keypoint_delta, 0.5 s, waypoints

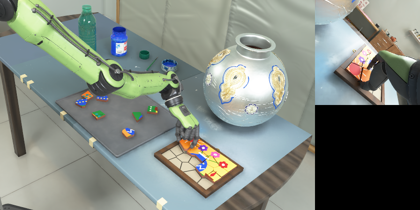R 171 895 1048, -2 98 -20, 74 -12 -67, 28, tips 16 18 125, 15 76 126, 7 45 62, -10 43 56. Base. Camera 932, 5 58 81, 100 -8 0

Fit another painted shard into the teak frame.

R500500502495501501505499492t499495500i500504500m500499501r500500500 B500500500
